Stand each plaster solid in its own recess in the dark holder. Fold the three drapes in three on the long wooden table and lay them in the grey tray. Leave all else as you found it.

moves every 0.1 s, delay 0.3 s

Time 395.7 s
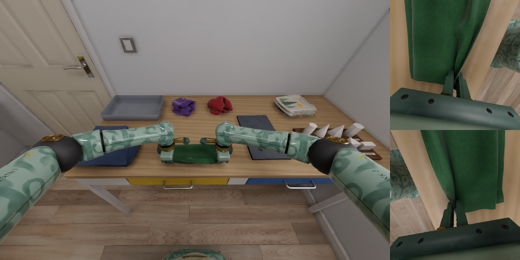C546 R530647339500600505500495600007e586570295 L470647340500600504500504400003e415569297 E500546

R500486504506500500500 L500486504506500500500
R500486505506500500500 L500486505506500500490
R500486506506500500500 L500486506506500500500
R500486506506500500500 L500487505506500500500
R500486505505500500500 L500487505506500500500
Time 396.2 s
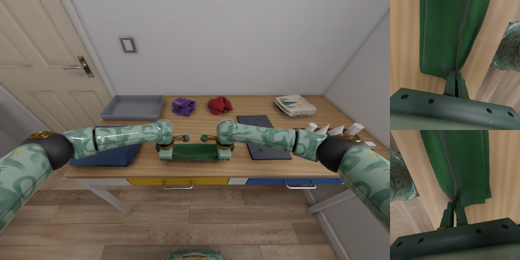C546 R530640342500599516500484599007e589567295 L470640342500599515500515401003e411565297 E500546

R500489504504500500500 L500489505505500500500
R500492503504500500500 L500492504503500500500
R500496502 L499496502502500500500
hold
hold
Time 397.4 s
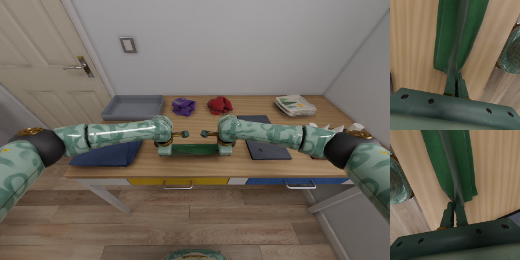C546 R530633345500597526500474597007e592564296 L470633346500597526500526403003e408562297 E500546

R500480510506500500500 L500480511506500500500
R500480510506500500500 L500480509506500500500
R500479509506500500500 L500479508506500500500
R500479507505500500500 L500478507506500500500
R500478505505500500500 L499478506505500500500
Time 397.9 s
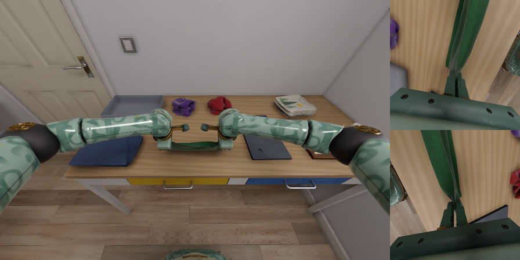C546 R530623351500593536500464593007e593560296 L470623351500593535500535407003e407558297 E500546

R500478504505500500500 L500478505505500500500
R500478505504500500500 L500478505504500500500
R500477505504500500500 L500477505504500500500
R500478505504500500500 L500478504504500500500
R500478504505500500500 L500478504505500500500
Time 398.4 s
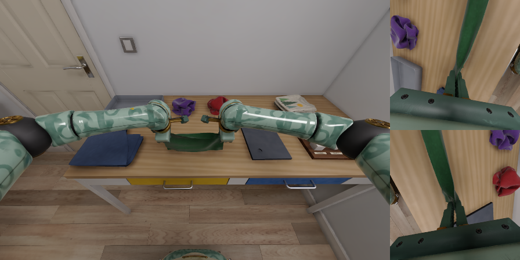C546 R530612354500590544500456590007e594555297 L470612354500590544500544410003e405553298 E500546

R500479504504500499500 L500478504504500500500
R500482503503500499500 L500482504503500500500
R500487503503500500500 L500487503503500500500
R500493501 L500494501
R500497500
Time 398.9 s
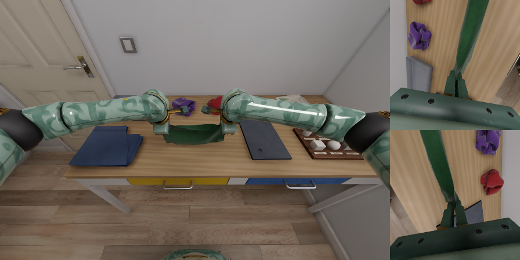C546 R530601357501586551500449586007e595550298 L470600357500586550500550414003e404548298 E500546

hold
hold
hold
L500499499
hold
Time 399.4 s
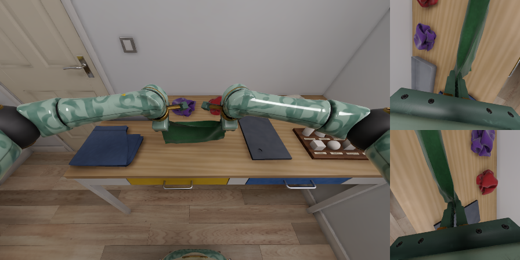C546 R530598357500585552500448585007e595550297 L470598357500585552500552415003e404548298 E500546

hold
hold
hold
hold
hold
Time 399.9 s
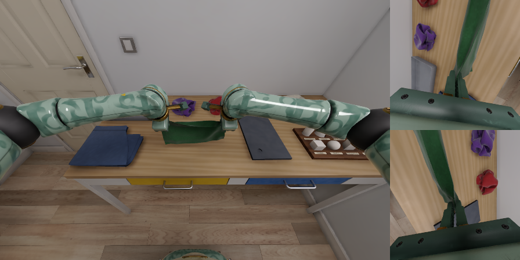C546 R530598357500585552500448585007e595550297 L470598357500585552500552415003e404548298 E500546

hold
hold
hold
hold
hold
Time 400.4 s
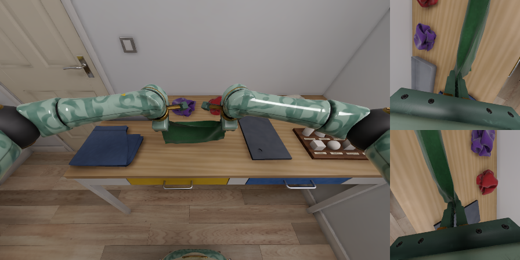C546 R530598357500585552500448585007e595550297 L470598357500585552500552415003e404548298 E500546

hold
hold
hold
hold
hold
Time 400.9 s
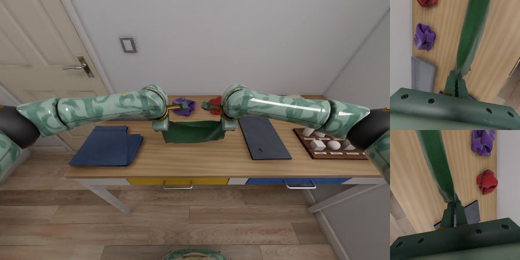C546 R530598357500585552500448585007e595550297 L470598357500585552500552415003e404548298 E500546

B501503500
B504508500
B507514500
B509520500
B512526500
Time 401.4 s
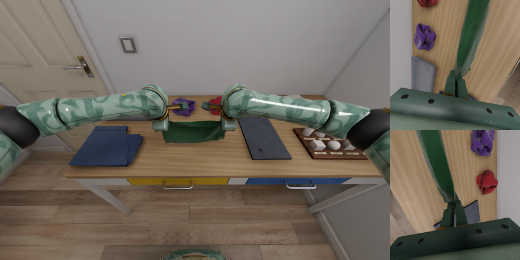C546 R530598357500585552500448585007e594550298 L470598357500585552500552415003e403548299 E500546

B515532500
B517537500
B518541500
B520544500
B522548500
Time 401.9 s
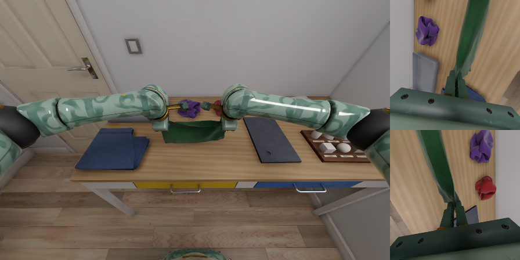C546 R530598357500585552500448585007e593550299 L470598357500585552500552415003e402548299 E500546

B524551500
B525553500
B525554501
B525555500
B526556500
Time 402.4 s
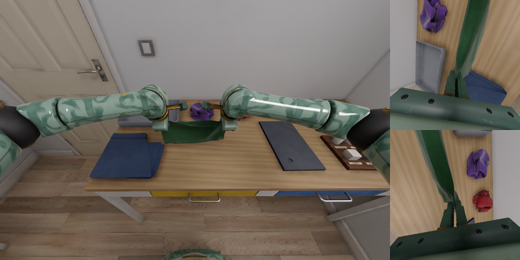C546 R530598357500585552500448585007e592550299 L470598357500585552500552415003e401548300 E500546

B526556500
B525554501
B524552500
B523550500
B522547500
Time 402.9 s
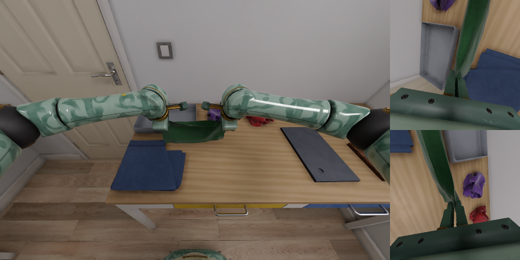C546 R530598357500585552500448585007e593550299 L470598357500585552500552415003e401548299 E500546

B520543500
B518539500
B515534500
B513529500
B511523500
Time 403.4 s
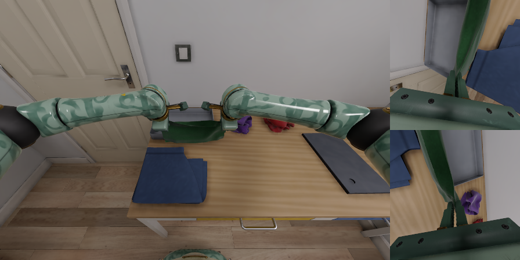C546 R531598357501585552500448585007e594550298 L470598357501585552500552415003e403548299 E500546

B509518500
B506512500
B502506500
hold
hold
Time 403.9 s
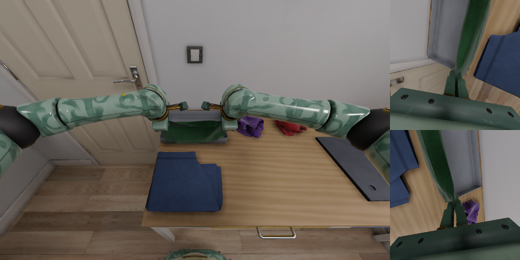C546 R530598357500585552500448585007e595550297 L470598357501585552500552415003e404548298 E500546

hold
hold
hold
hold
hold
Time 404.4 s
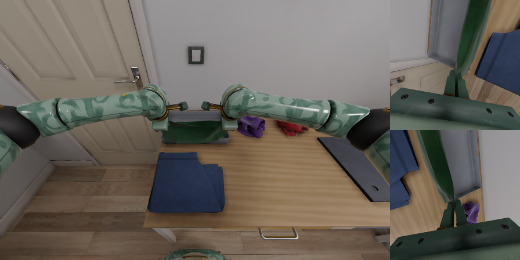C546 R530598357500585552500448585007e595550297 L470598357500585552500552415003e404548298 E500546

hold
R500498500e501501501 L500499500e499501501
R500498499e501503502 L500498499e499503502
Re502505504 Le498505503
Re502506505 Le498506504
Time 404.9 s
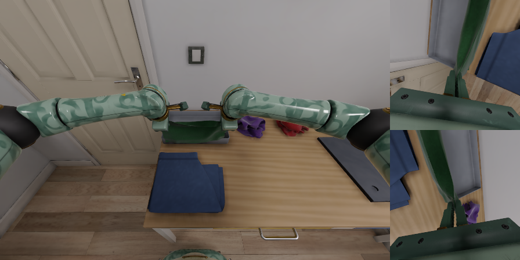C546 R530598357500585552500448585007e595550298 L470598357500585552500552415003e404548298 E500546

R500499500e502508506 L500499500e498508505
Re502509506 Le498508506
Re502509506 Le498509506
Re502508506 Le498509506
Re502508506 Le498508506
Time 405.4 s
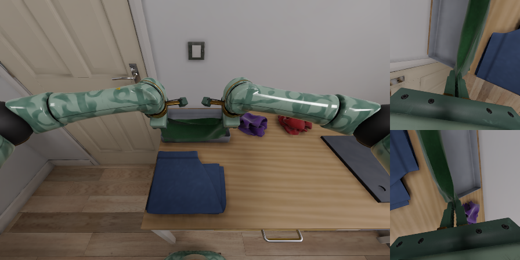C546 R530591354500585552500448585007e597546297 L470591354501585552500552415003e403544298 E500546

R501500500e502508506 L499500500e498507506
Re501506505 Le499506505
R500500499e500505504 L500500500e500505503
R499500499e500503502 Le500503502
Re500502501
